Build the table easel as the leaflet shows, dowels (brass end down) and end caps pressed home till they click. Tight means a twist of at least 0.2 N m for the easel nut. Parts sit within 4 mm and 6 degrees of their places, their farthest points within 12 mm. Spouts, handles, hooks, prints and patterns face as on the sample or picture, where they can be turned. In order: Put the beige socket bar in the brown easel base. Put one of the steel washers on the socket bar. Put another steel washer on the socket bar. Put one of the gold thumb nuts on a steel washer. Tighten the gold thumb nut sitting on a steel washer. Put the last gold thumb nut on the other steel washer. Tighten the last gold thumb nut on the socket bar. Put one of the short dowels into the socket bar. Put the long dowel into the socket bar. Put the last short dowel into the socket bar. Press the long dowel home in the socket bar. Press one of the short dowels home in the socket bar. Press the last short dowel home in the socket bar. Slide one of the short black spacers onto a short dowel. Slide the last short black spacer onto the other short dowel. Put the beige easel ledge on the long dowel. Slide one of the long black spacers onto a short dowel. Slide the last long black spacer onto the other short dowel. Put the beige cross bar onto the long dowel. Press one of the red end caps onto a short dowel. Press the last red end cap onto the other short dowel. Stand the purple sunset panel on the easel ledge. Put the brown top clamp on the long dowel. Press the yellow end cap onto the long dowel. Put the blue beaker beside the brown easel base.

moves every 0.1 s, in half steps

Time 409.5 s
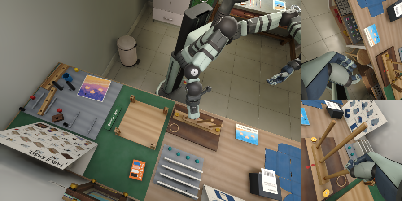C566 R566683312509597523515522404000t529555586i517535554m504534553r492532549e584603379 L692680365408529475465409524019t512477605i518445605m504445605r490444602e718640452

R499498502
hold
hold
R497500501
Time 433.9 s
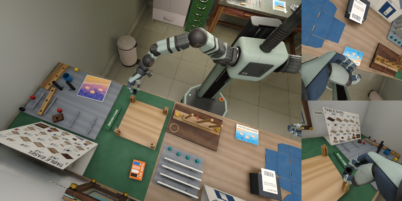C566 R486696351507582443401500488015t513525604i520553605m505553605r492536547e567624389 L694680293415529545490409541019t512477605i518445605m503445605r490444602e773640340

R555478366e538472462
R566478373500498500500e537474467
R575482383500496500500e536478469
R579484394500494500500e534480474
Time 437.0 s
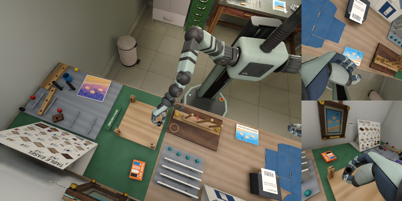C566 R521690302511582443402500481015t513525604i520552605m504552605r492536547e562629397 L694680293415529545491409541019t512477605i518445605m503445605r490444602e773640340

Re466552513
R503498501500498500500e470554510
Re474552504
R508494504503500501500e483536499 L499498503498500501500
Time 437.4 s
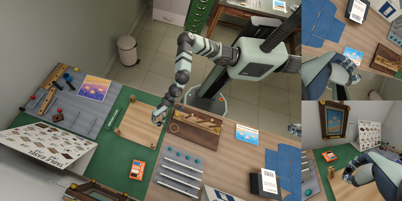C566 R521690302511582444402500481015t513525604i520552605m504552605r492536547e555640400 L694680293415529545491409541019t512477605i518445605m504445605r490444602e773640340

R521484506503504501500t500512496 L493498504492502502500
R546470506504506499500 L485498507485506505500
R572454508506508500500e523456482 L478496509477508506500
R587444509510510499500e532444475 L470494510473508507500
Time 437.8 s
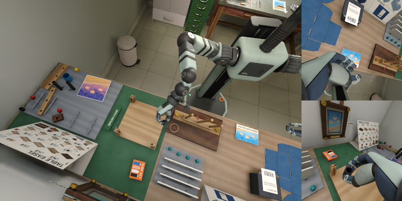C566 R530685303509584446401501484015t512525604i520552605m504553605r492536547e556637399 L690679294416531545495414550019t512477605i518445605m504445605r490444602e774641341

R594440511510510499500 L466494511469510508500
R594440511512510498500 L464496512467510509500
R594442511512510498500e568420469 L464494512467510509500
R596440511510512499500e586412474 L462492512467510509500
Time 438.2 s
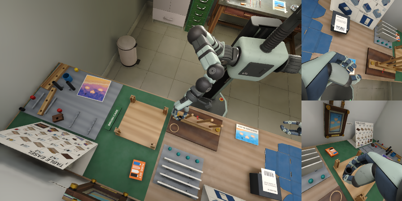C566 R549673305506588452400503492015t512525604i520552605m504553605r492536547e567622393 L682679296418537543504428569019t512477605i518445605m503445605r490444602e776642341

R593440514510512499500e599416480 L464494512467510509500
R593446514510510497500e603426485 L464494512467510509500
R593458514510510497500e599440487 L464494512467510509500
R592472516510508499500e596452490 L461494511467510509500
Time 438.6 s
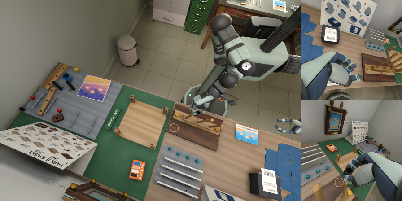C566 R569662307504591458400504501015t512525604i520552605m504553605r492536547e588607391 L674678298418541540514447583019t512477605i518445605m503445605r490444602e776643341

R592486518508508499500e581466490 L459494511467510509500
R590502517508508498500e566480483 L460494513467510509500
R585518508508508498500e565486474 L460492513467510509500
R573532491508508498500e567494459 L459494511467510509500
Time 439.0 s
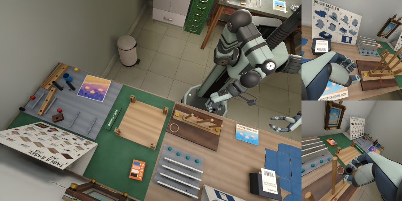C566 R588663310502593463400505507015t512525604i520552605m504553605r492536547e603601388 L666677301419545536524469592019t512477605i518445605m503445605r490444602e774644339

R555540469508506498500 L461494511467510509500
R539542453506504498500 L463496510468508506500
R525534448504504499500 L463496510470508506500
R515524455502504499500 L468494511475508506500
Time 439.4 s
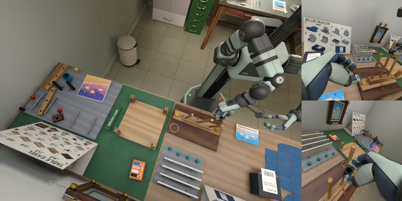C566 R598671301501595467401505511015t512525604i520552605m504553605r492536547e613604375 L658676302418549531531492595019t512477605i518445605m503445605r490444602e772645336

R508514472502502499500 L478494509481506506500
R504506486 L486496509489504504500
L494498506
R500498500
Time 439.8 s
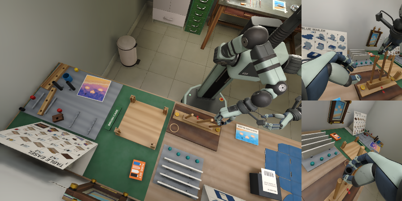C566 R599673297501595468401505512015t512525604i520552605m504553605r492536547e616606370 L655675303418549529534502594019t512477605i518445605m503445605r490444602e770645335

hold
hold
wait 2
R497500503 L499498504
hold
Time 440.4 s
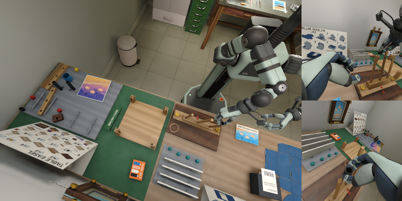C566 R599673297501595468401505512015t512525604i520552605m504553605r492536547e616606370 L655675303418549529534502594019t512477605i518445605m503445605r490444602e770645335

hold
L499498503
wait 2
R501500502
R504500499502502499500
R506502498
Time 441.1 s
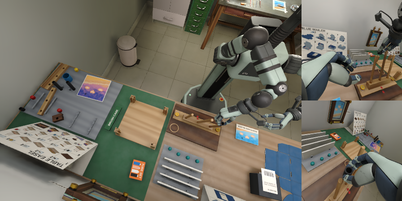C566 R599673296501595469401505513015t512525604i520552605m504553605r492536547e616606370 L655675303418549529534502594019t512477605i518445605m503445605r490444602e770645335

R507504496502500499500
R507504496
R508502498502500499500
R508502498
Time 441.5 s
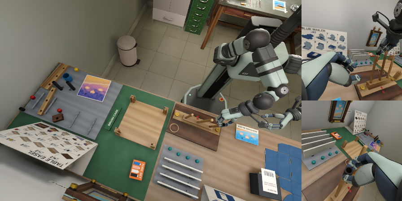C566 R601674295502595470401506513015t512525604i520552605m504553605r492536547e618607368 L655675303418549529534502594019t512477605i518445605m504445605r490444602e770645335

R507504496503500501500
R506506498
R503508501502500499500
R501508504
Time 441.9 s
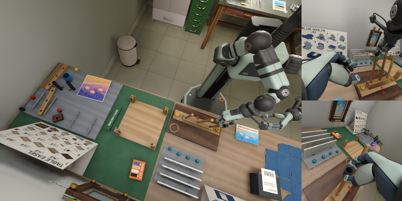C566 R602676294501596472401505513015t512525604i520552605m504553605r492536547e619608366 L655675303418549529534502594019t512477605i518445605m503445605r490444602e770645335

R500508506
R500510506
R499510504
R499508504
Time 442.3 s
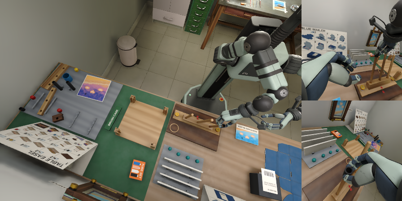C566 R603678295501596472401505513015t512525604i520552605m504553605r492536547e618608366 L655675303418549529534502594019t512477605i518445605m504445605r490444602e770645335

R499506504
hold
hold
hold
R499504503
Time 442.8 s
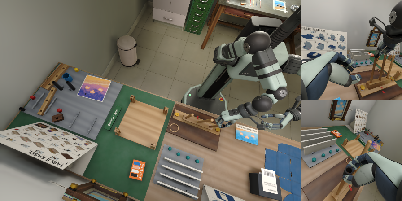C566 R603679295501596472401505513015t512525604i520552605m504553605r492536547e618608366 L655675303418549529534502594019t512477605i518445605m503445605r490444602e770645335

R501510502
R501520504
R500528506
R501542510
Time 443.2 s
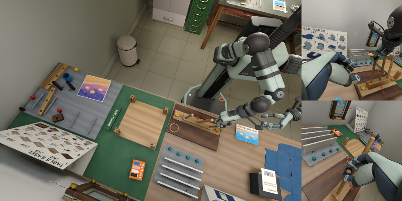C566 R603683295501596472401505513015t512525604i520552605m504553605r492536547e617609364 L655675303418549529534502594019t512477605i518445605m503445605r490444602e770645335

R504554513
R506560517
R506564519
R506564519
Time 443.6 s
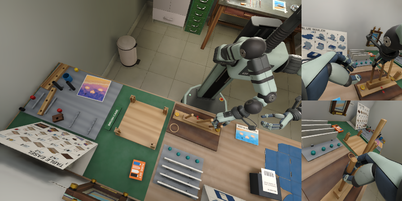C566 R604695298501596472401505513015t512525604i520552605m504553605r492536547e615612361 L655675303418549529534502594019t512477605i518445605m503445605r490444602e770645335

R506566519
R506566519
R506564519
R506560517500498500500
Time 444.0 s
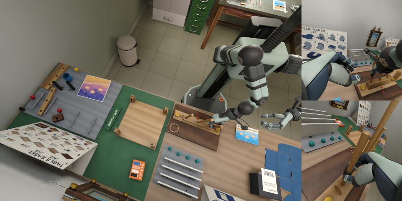C566 R605708301501596472401505513015t512525604i520552605m504553605r492536547e614617355 L655675303418549529534502594019t512477605i518445605m503445605r490444602e770645335

R505556515
R504544513
R504530511
R501518508
